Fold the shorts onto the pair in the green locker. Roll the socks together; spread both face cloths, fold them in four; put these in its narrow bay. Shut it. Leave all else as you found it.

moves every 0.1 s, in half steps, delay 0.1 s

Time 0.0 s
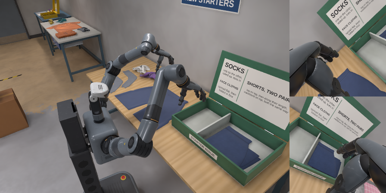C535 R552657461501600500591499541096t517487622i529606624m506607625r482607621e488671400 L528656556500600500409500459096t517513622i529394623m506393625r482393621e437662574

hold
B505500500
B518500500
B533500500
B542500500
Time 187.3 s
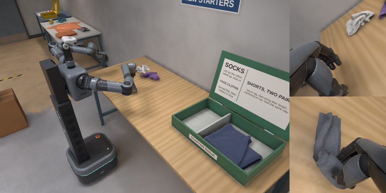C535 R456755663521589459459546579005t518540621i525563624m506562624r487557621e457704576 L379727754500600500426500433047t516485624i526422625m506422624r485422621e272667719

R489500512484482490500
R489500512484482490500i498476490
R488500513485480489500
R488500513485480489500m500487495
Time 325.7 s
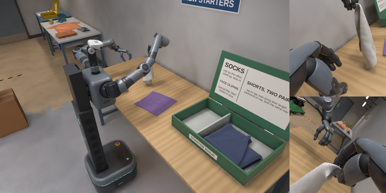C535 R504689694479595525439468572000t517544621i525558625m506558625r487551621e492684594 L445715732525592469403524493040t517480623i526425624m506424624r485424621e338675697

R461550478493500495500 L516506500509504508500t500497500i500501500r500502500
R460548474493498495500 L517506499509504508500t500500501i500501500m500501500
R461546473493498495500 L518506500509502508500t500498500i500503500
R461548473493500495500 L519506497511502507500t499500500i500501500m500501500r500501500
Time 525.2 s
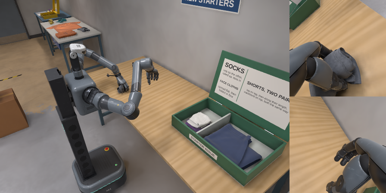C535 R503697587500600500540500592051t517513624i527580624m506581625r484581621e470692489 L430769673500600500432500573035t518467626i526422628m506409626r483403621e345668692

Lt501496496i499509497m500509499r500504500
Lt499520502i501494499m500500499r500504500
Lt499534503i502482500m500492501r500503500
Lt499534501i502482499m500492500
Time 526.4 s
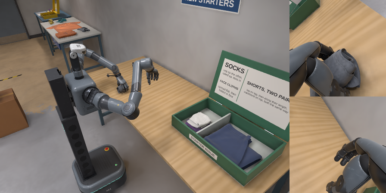C535 R503697587500600500540500592051t517513624i527580624m506581625r484581621e470692489 L430769673500600500432500573060t517491624i527414625m506414624r484413621e345668692

Lt503459490i498522497m500513498r501506500
Li498520497m500514498r501509500
Lt501486496m500512499r501512500
Lt500500501i500506499m500508500r501512500
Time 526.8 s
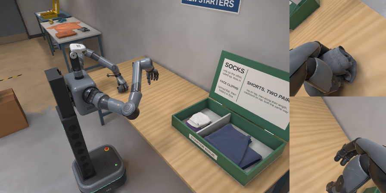C535 R503697587500600500540500592051t517513624i527580624m506581625r484581621e470692489 L430769672500600500432500573015t518460618i526431623m506427623r485424621e345668692

Lt499505502i500503500r501510500
Lt499505502m500503500r501507500
Lt500505502i500501501m500502501
Lt500504502i500500501m500501501
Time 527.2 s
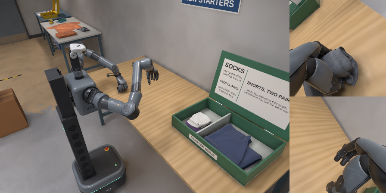C535 R503697587500600500540500592051t517513624i527580624m506581625r484581621e470692489 L430769673500600500432500573020t517468622i525432624m506431624r486434621e345668692

Lr500502500
Lm500501500r500503500
hold
L500490500t499500500
L500480500
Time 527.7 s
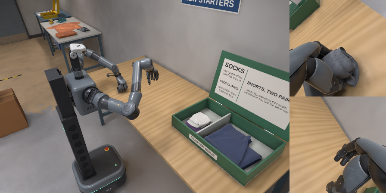C535 R503697587500600500540500592051t517513624i527580624m506581625r484581621e470692489 L430769673500600500432500573024t517471623i525432624m506432624r486436621e344668692

L500468500
L500458500
L499454498t500501500e482486491
L502456499
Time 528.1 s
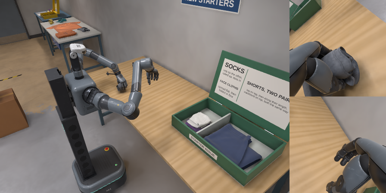C535 R503697587500600500540500592051t517513624i527580624m506581625r484581621e470692489 L430761673500600500432500573024t516472623i525432624m506432624r486437621e340666691

L503456497
L505456496
L507456496
L507456496
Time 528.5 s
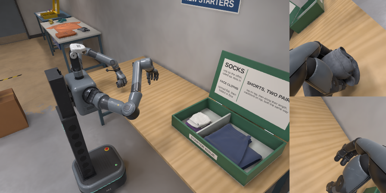C535 R503697587500600500540500592051t517513624i527580624m506581625r484581621e470692489 L431752672500600500432500573025t516473623i525432624m506432624r486437621e337664689

L509456495
L509456495
L509458495
L509456495
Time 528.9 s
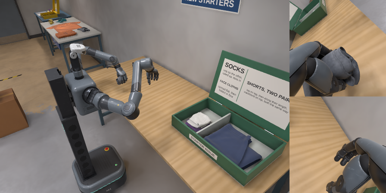C535 R503697587500600500540500592051t517513624i527580624m506581625r484581621e470692489 L433742671500600500432500573025t516473623i525432624m506432624r486437621e335663688

L510458494
L513456494e502486496
L513458494e505486496
L513458494e505488496
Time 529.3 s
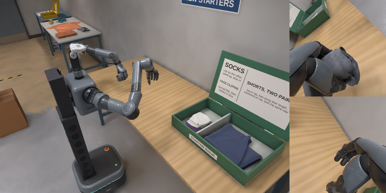C535 R503697587500600500540500592051t517513624i527580624m506581625r484581621e470692489 L435733670500600500432500573025t516473623i525432624m506432624r486437621e336661688

L513458494e506490498
L515458496e507488496
L516460494
L516460491
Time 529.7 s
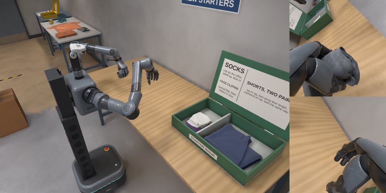C535 R503697587500600500540500592051t517513624i527580624m506581625r484581621e470692489 L438724669500600500432499573025t516473623i525432624m506432624r486437621e338658687

L518458493
L518460493
L519460494
L519462494499500498500
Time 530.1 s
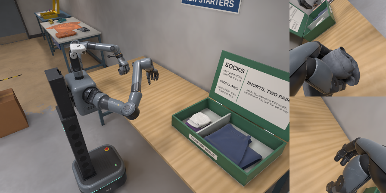C535 R503697587500600500540500592051t517513624i527580624m506581625r484581621e470692489 L442716667500600500432499573025t516473623i525432624m506432624r486437621e340656687

L515470496
L507482496
L506488498
L504492499
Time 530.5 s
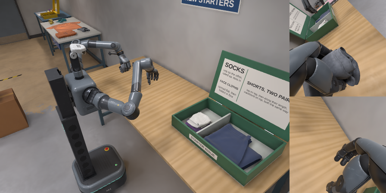C535 R503697587500600500540500592051t517513624i527580624m506581625r484581621e470692489 L444710666500600500432500573025t516473623i525432624m506432624r486437621e342655686

hold
hold
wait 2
B500500498
B500500495
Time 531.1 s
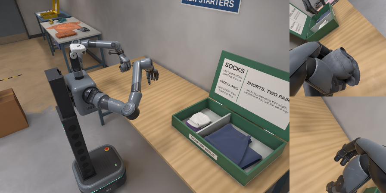C535 R503697587500600500540500592051t517513624i527580624m506581625r484581621e470692489 L445710666500600500432500573025t516473623i525432624m506432624r486437621e342655686

B500500491
B500500489
B500500487
B500500486
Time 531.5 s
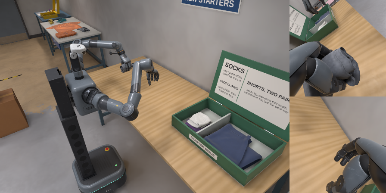C535 R503697583500600500542500591051t517513624i527580624m506581625r484581621e467692486 L448710664500600500434500575025t516473623i525432624m506432624r486437621e346655687

B500500484
B500500484
B500500483
B500500483
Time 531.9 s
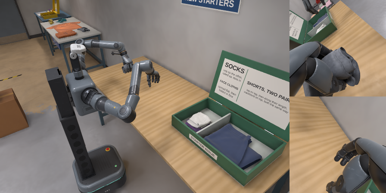C535 R504697576500600500546500589051t517513624i527580624m506581625r484581621e464692481 L452710660500600500438500578025t517473623i525432624m506432624r486437621e352655687

B500500483
B500500483
B500500484
B500500486
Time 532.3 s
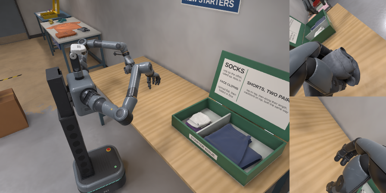C535 R504697569500600500551500586051t517513624i527580624m506581625r484581621e459692476 L457710655500600500442500581025t517473623i525432624m506432624r486437621e358655688

B500500488
B500500490
B500500492
B500500495
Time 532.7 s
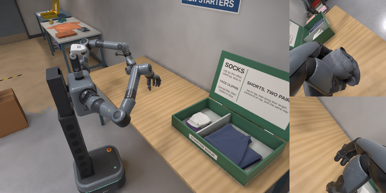C535 R504697564500600500554500584051t517513624i527580624m506581625r484581621e456692473 L460710652500600500444500583025t517473623i525432624m506432624r486437621e362655688

B500500497
hold
B500500498
B500500495
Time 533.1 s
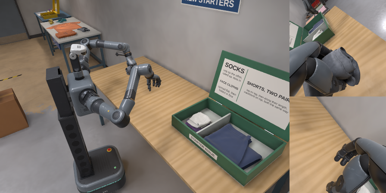C535 R504697563500600500554500584051t517513624i527580624m506581625r484581621e456692472 L460710651500600500445500584025t517473623i525432624m506432624r486437621e363655688

B500500492
B500500489
B500500487
B500500486
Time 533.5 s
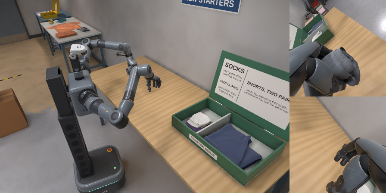C535 R504697559500600500557500582051t517513624i527580624m506581625r484581621e453692470 L463710648500600500447500585025t517473623i525432624m506432624r486437621e366655688

B500500485
B500500484
B500500483
B500500483
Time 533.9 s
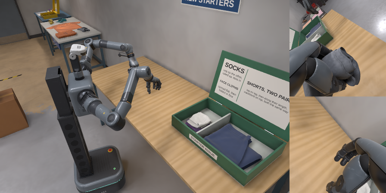C535 R504697552500600500560500580051t517513624i527580624m506581625r484581621e448692465 L467710644500600500452500587025t517473623i525432624m506432624r486437621e372655687

B500500483
B500500484
B500500485
B500500487
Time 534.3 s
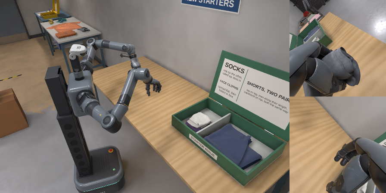C535 R503697546500600500564500577051t517513624i527580624m506581625r484581621e443692461 L470710638500600500456500590025t517473623i525432624m506432624r486437621e378655687

B500500488
B500500490
B500500493
B500500496
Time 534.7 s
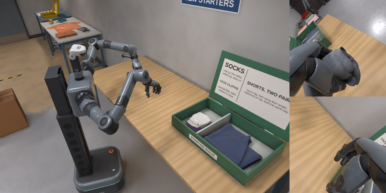C535 R502697541500600500567500575051t517513624i527580624m506581625r484581621e440692459 L473710635500600500459500591025t517473623i525432624m506432624r486437621e382655686

hold
B500500498
B500500497
B500500494
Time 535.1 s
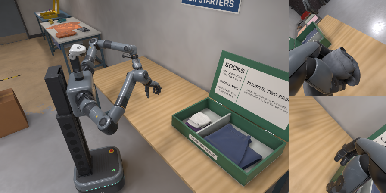C535 R502697540500600500567500574051t517513624i527580624m506581625r484581621e439692458 L473710634500600500459500591025t517473623i525432624m506432624r486437621e382655686

B500500491
B500500488
B500500486
B500500485
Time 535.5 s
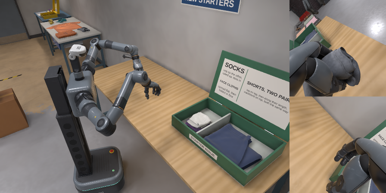C535 R501697536500600500569500572051t517513624i527580624m506581625r484581621e436692456 L475710631500600500462500593025t517473623i525432624m506432624r486437621e386655685

B500500484
B500500484
B500500483
B500500483
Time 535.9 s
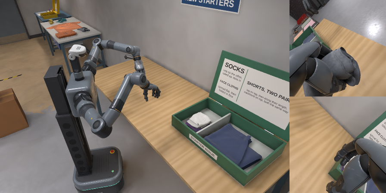C535 R500697529500600500573500569051t517513624i527580624m506581625r484581621e431692453 L478710625500600500467500594025t517473623i525432624m506432624r486437621e392655684

B500500483
B500500484
B500500486
B500500488
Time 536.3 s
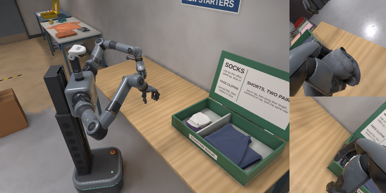C535 R498697523500600500576500565051t517513624i527580624m506581625r484581621e425692449 L481710620500600500471500596025t517473623i525432624m506432624r486437621e398655683

B500500490
B500500492
B500500494
hold
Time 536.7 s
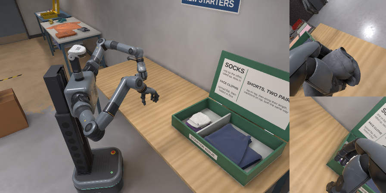C535 R497697519500600500578500563051t517513624i527580624m506581625r484581621e422692448 L482710617500600500474500596025t517473623i525432624m506432624r486437621e401655682

B500500499
B500500498
B500500495
B500500492
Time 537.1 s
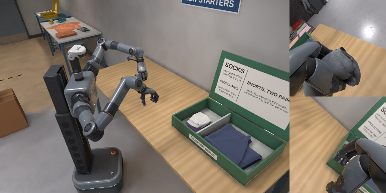C535 R497697518500600500578500563051t517513624i527580624m506581625r484581621e421692447 L483710616500600500474500597025t517473623i525432624m506432624r486437621e402655681

B500500489
B500500487
B500500486
B500500485
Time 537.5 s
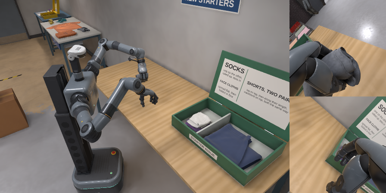C535 R495697513500600500580500560051t517513624i527580624m506581625r484581621e417692445 L485710611500600500478500598025t517473623i525432624m506432624r486437621e406655680

B500500484
B500500483
B500500483
B500500483
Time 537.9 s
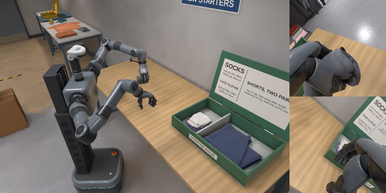C535 R492697507500600500583500556051t517513624i527580624m506581625r484581621e411692443 L487710605500600500483500598025t517473623i525432624m506432624r486437621e411655678

B500500484
B500500485
B500500487
B500500488
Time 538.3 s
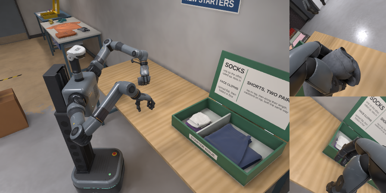C535 R489697501500600500585500552051t517513624i527580624m506581625r484581621e406692441 L488710600500600500487500599025t517473623i525432624m506432624r486437621e416655675

B500500491
B500500493
B500500496
hold
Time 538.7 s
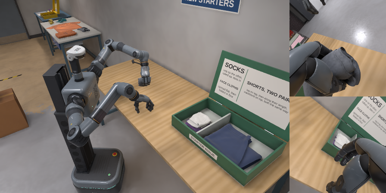C535 R488697498500600500587500550051t517513624i527580624m506581625r484581621e403692440 L489710597500600500489500599025t517473623i525432624m506432624r486437621e419655674

B500500499
B500500497
B500500493
B500500490
